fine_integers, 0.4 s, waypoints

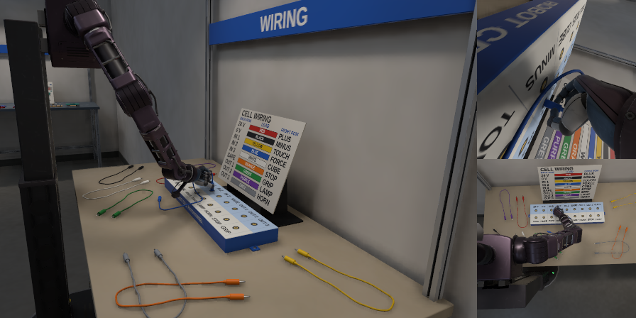R 461 -270 63, 85 -22 -47, 25 97 1, 2, tips 14 27 90, 15 46 92, 6 38 53, -8 36 47, -18 35 43. Base. Camera -30 -1393 481, 45 86 -25, 89 -46 3
46129,-27043,6347,2691,20476,-1522,240,1374,2672,9042,1547,4583,9241,552,3763,5335,-811,3555,4739,-1840,3507,4301,0,0,0

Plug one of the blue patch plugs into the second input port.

43482,-26392,9425,2672,20467,-1538,1580,1444,1999,9134,1432,5923,9094,551,3670,6171,-805,3424,5491,-1756,3261,5025,-12,-16,-3
